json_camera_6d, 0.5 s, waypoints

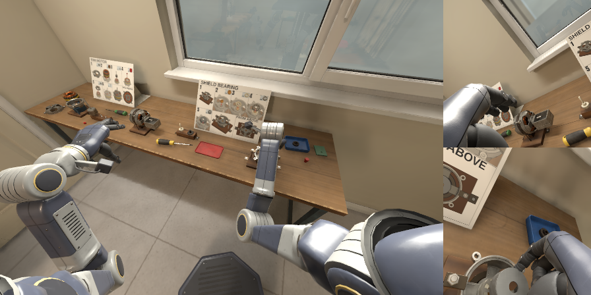R 223 14 711, -1 66 75, 62 -58 53, 28, tips 15 17 124, 15 74 125, 7 45 63, -10 44 56, -22 42 51. L -343 -15 493, -3 16 99, 4 99 -16, 96, tips 15 12 123, 21 -106 124, 4 -106 125, -13 -107 122, -28 -104 102. Base. Camera 641, 0 -67 -74
{"right": {"position": [0.223, 0.014, 0.711], "rotation": [-0.788, -0.468, 0.401, 0.616, -0.585, 0.528], "gripper": 0.028, "thumb": [0.015, 0.017, 0.124], "index": [0.015, 0.074, 0.125], "middle": [0.007, 0.045, 0.063], "ring": [-0.010, 0.044, 0.056], "little": [-0.022, 0.042, 0.051]}, "left": {"position": [-0.343, -0.015, 0.493], "rotation": [0.999, -0.031, 0.032, 0.036, 0.987, -0.157], "gripper": 0.096, "thumb": [0.015, 0.012, 0.123], "index": [0.021, -0.106, 0.124], "middle": [0.004, -0.106, 0.125], "ring": [-0.013, -0.107, 0.122], "little": [-0.028, -0.104, 0.102]}, "base": [0.000, 0.000, 0.000]}

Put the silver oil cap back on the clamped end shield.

{"right": {"position": [0.216, 0.020, 0.721], "rotation": [-0.790, -0.465, 0.400, 0.613, -0.587, 0.529], "gripper": 0.012, "thumb": [0.017, 0.043, 0.118], "index": [0.018, 0.050, 0.119], "middle": [0.007, 0.045, 0.063], "ring": [-0.010, 0.044, 0.055], "little": [-0.021, 0.041, 0.052]}, "left": {"position": [-0.342, -0.015, 0.494], "rotation": [0.999, -0.031, 0.032, 0.036, 0.987, -0.156], "gripper": 0.096, "thumb": [0.015, 0.012, 0.123], "index": [0.021, -0.106, 0.124], "middle": [0.004, -0.106, 0.125], "ring": [-0.013, -0.107, 0.122], "little": [-0.028, -0.104, 0.102]}, "base": [0.000, 0.000, 0.000]}
